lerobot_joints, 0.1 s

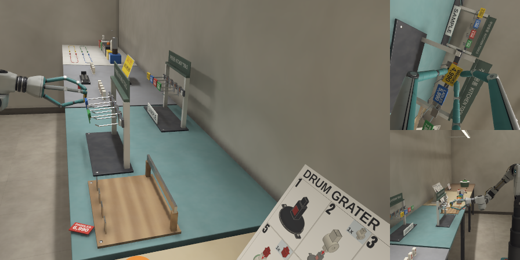R joints 42 10 -85 91 -37 -78 100, 662 117 211, 98 3 -19, 19 -15 97, 32, tips 0 -28 199, 14 13 197, -14 13 197. Torso joints 489. Base. Camera 606 -1197 589, 36 86 -37, 93 -35 9
{"j1.pos": 42.2, "j2.pos": 9.8, "j3.pos": -84.9, "j4.pos": 90.7, "j5.pos": -37.0, "j6.pos": -78.1, "j7.pos": 100.1, "grip.pos": 18, "thumb_x.pos": 0.0, "thumb_y.pos": -28.0, "thumb_z.pos": 199.4, "index_x.pos": 14.5, "index_y.pos": 13.0, "index_z.pos": 197.1, "middle_x.pos": -14.3, "middle_y.pos": 13.1, "middle_z.pos": 197.1, "t1.pos": 488.9, "forward.pos": 0.0, "left.pos": 0.0, "turn_left.pos": 0.0}

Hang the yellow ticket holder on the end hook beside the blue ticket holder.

{"j1.pos": 42.8, "j2.pos": 9.7, "j3.pos": -88.9, "j4.pos": 86.0, "j5.pos": -43.9, "j6.pos": -78.0, "j7.pos": 101.2, "grip.pos": 10, "thumb_x.pos": 0.0, "thumb_y.pos": -16.0, "thumb_z.pos": 196.9, "index_x.pos": 10.0, "index_y.pos": 5.7, "index_z.pos": 194.9, "middle_x.pos": -9.8, "middle_y.pos": 5.8, "middle_z.pos": 194.9, "t1.pos": 488.9, "forward.pos": 0.1, "left.pos": 0.0, "turn_left.pos": 0.0}
